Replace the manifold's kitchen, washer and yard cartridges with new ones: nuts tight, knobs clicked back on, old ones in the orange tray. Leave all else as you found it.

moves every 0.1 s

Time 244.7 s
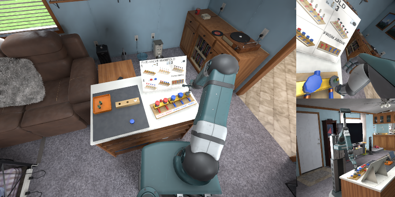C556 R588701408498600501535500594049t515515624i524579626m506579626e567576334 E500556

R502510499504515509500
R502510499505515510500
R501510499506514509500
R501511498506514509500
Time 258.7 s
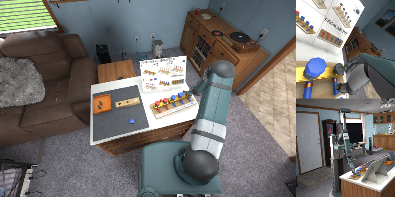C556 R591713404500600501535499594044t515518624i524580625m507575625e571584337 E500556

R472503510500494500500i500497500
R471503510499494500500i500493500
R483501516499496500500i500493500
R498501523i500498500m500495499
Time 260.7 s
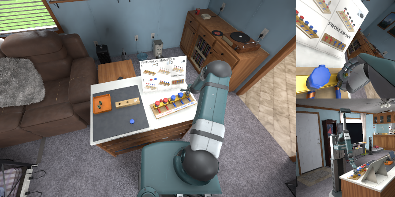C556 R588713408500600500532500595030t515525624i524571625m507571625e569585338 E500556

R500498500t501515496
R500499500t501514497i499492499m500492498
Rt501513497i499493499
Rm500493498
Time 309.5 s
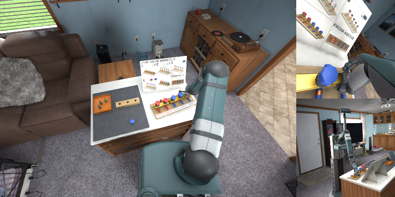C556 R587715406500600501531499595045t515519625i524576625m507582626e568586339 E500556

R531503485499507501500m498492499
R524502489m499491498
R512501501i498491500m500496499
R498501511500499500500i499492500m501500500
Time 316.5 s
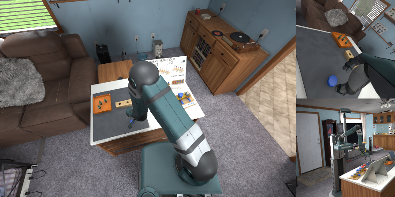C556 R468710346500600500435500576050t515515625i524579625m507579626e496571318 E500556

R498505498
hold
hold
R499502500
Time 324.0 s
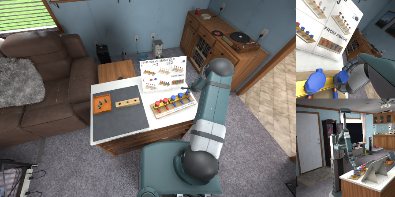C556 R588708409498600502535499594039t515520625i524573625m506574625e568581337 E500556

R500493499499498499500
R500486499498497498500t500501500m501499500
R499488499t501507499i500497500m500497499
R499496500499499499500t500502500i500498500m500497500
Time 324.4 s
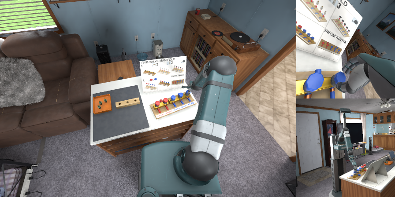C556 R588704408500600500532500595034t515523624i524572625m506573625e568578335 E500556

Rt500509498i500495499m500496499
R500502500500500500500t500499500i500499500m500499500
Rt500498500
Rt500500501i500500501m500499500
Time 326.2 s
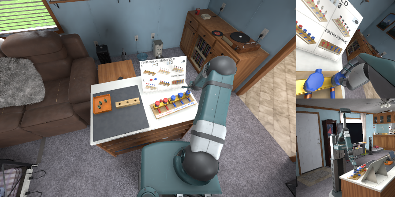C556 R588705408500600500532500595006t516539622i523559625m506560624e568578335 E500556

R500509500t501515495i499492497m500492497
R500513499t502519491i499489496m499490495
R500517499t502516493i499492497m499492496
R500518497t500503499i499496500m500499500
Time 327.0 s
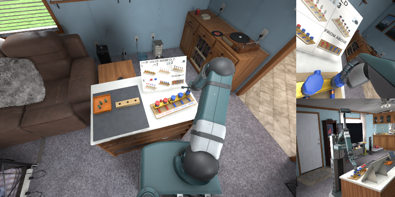C556 R589705410500600503532497595000t516545620i523555624m506555623e568580337 E500556

R499513495t499484505m501510505
R499505495t499483505i502510503m501510504
R500501497t499479505i502512502m501512504
R500501499t498481504i501512502m500511503
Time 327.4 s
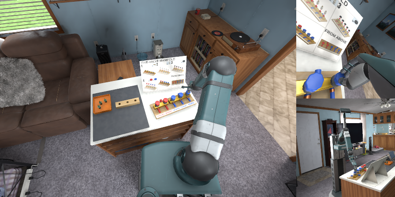C556 R588704409500600500532500595019t516530625i525565627m507564626e568578335 E500556

R500501499t499481502i500508500m500511502
Rt500498499i499500499m500509501
Rt500506498i499496498
R500502500m500500499
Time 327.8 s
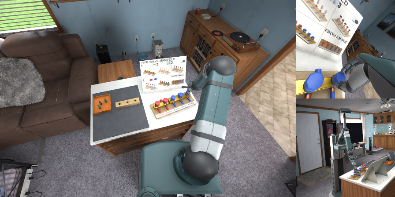C556 R588704408500600500532500595030t515525625i524566626m507573627e568578335 E500556

Rt500503499i500500499m500497498
Ri500502500m500496498
Rt500496500i500505500m500500499
R500501500m500501500
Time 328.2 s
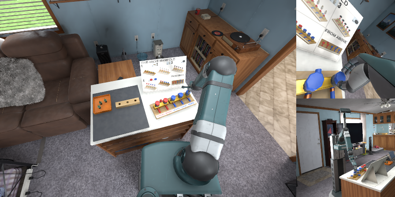C556 R588704408500600500532500595029t515525624i524569625m507570625e568578335 E500556

hold
hold
R500502500t501497500i500503500m500503500
R500505500
R500509500t500497500i500503500
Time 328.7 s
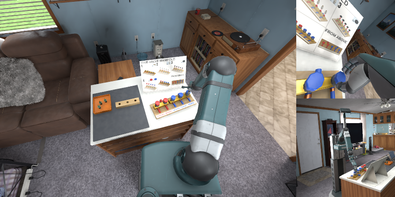C556 R588705408500600500532500595036t515521624i524572625m507573625e568578336 E500556

R500512500
R500510500t500503500i500499500m500498500
R500507500t500508499i500497500m499496499
Rt501510498i500495499m499495498
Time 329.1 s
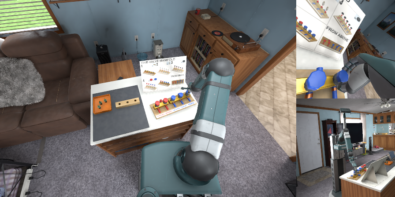C556 R588708408500600500532500595035t515523624i524573625m507573625e568581337 E500556

Rt501509498m500495498
Rt501509498i499495499m500494499
R500500500i499495499
R500499500t500509498
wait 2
Rt500505499i500497500m500497499
Rt501500500i500499500m500499500
R500501500t500498500i500502500m500502500
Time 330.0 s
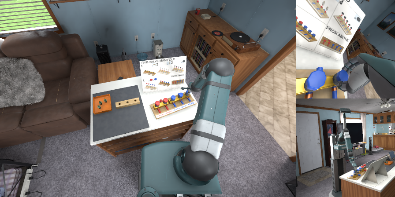C556 R588708408500600500532500595034t515524624i524573625m506573625e568581337 E500556

Rt500498500m500502500
hold
Ri500501500
R500498500t500497500m500501500
R500492500t500496500i500501500
R500481499t500494500i500503500m500503500
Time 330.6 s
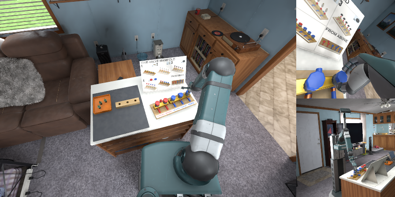C556 R588706408500600500532500595039t515520624i524574625m506575625e568580336 E500556

R500469497
R503465489500501500500t500494500i500505500m500505500
R509470477500503500500
R514477468500505500500t500494501i500505501m500505500
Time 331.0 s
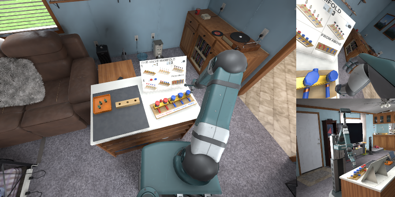C556 R591692402500600501535499594050t515514624i524579625m506580625e567568329 E500556

R516480464499505500500
R516481463499506500500t500495500i500505500m500505500
R516481463499506500500
R517481462499506500500t500495500i500505500m500505500
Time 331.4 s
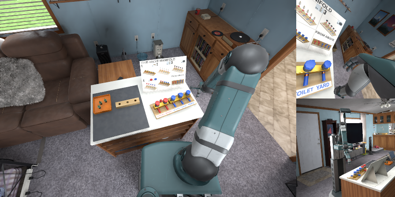C556 R597683386500600500543500590061t515509624i524585625m506585625e569557319 E500556

R517482462499507500500
R515483465500506500500t500496500i500504500m500504500
R513486471500505500500
R510491480499504500500
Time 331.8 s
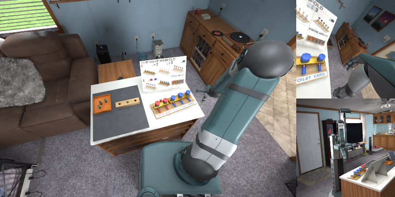C556 R602676373500600501550499586069t515505624i524589626m506589625e570548309 E500556

R505497491
hold
R501501500
hold
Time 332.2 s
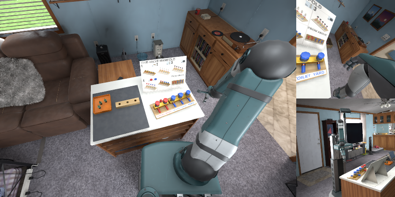C556 R603675371500600500551500586069t515505624i524589626m506589625e570547307 E500556

hold
hold
hold
hold
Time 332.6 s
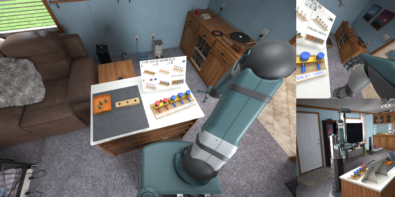C556 R603675371500600500551500586069t515505624i524589626m506589625e570547307 E500556

hold
hold
hold
hold
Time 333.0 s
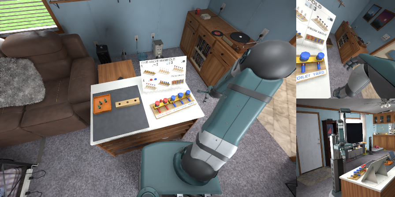C556 R603675371500600500551500586069t515505624i524589626m506589625e570547307 E500556

done
